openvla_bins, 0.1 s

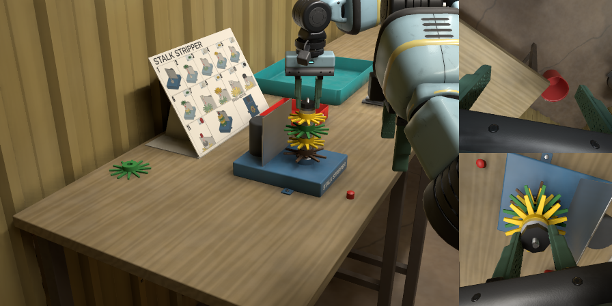R 187 -120 1267, 2 90 43, -100 -1 7, 32. L 253 -11 816, 2 91 42, -12 42 -90, 110. Base. Camera 629, -2 -91 -42

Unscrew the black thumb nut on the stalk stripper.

128 128 128 127 87 108 0 128 128 128 128 128 128 255 128 128 128
